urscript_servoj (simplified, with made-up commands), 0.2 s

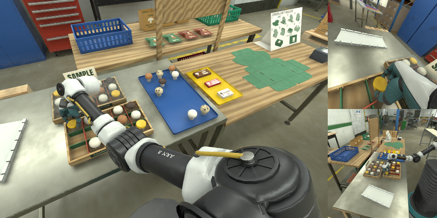R joints 51 -7 54 22 -75 -20, 658 -67 901, -13 22 -97, 87 49 0, 26, tips 15 18 124, 15 73 126, 6 44 66, -10 41 59, -22 41 54. Torso joints 369. Base. Head -43 46. Camera 63 -57 1471, 49 -47 -73, -68 -73 2
servoj([0.8901, -0.1199, 0.9471, 0.3914, -1.3143, -0.3545])
rq_move(186)
set_thumb([0.015, 0.018, 0.124])
set_index([0.015, 0.073, 0.126])
set_middle([0.006, 0.044, 0.066])
set_ring([-0.010, 0.041, 0.059])
set_little([-0.022, 0.041, 0.054])
set_torso([0.369])
set_base([0.000, 0.000, 0.0000])
set_head([-0.7509, 0.8004])

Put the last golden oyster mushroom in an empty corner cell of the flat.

servoj([0.8865, -0.1176, 0.9788, 0.3910, -1.3416, -0.3450])
rq_move(168)
set_thumb([0.015, 0.011, 0.124])
set_index([0.015, 0.081, 0.125])
set_ring([-0.010, 0.041, 0.060])
set_little([-0.021, 0.040, 0.055])
set_head([-0.7483, 0.7998])
